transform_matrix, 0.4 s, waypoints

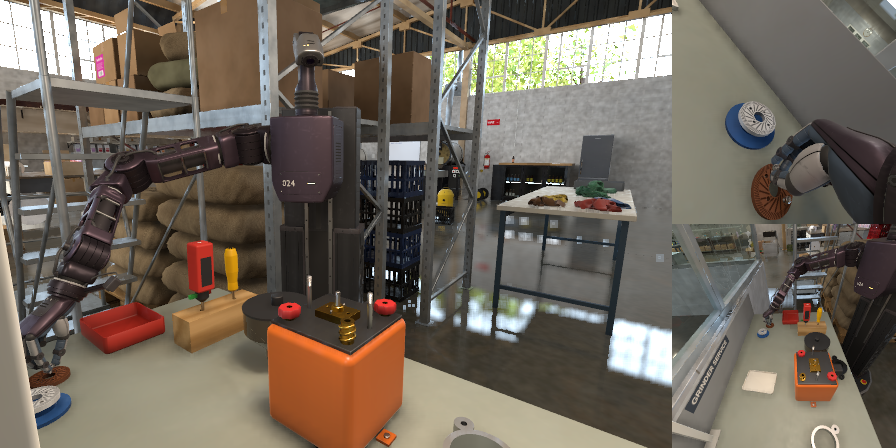R 562 -335 43, 0 0 -100, 98 -19 0, 3, tips 12 29 104, 20 46 106, 5 45 104, -8 34 53, -18 33 48. Base. Camera 1028 301 409, -96 -22 -18, -22 98 0
matrix: 0.194 0.981 -0.001 0.562 0.981 -0.194 -0.002 -0.335 -0.002 0.000 -1.000 0.043; gripper: 0.003; thumb: 0.012 0.029 0.104; index: 0.020 0.046 0.106; middle: 0.005 0.045 0.104; ring: -0.008 0.034 0.053; little: -0.018 0.033 0.048
base: 0.000 0.000 0.000

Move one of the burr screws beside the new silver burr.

matrix: 0.193 0.981 -0.001 0.584 0.981 -0.193 -0.001 -0.312 -0.001 -0.001 -1.000 0.066; gripper: 0.000; thumb: 0.013 0.032 0.104; index: 0.020 0.043 0.105
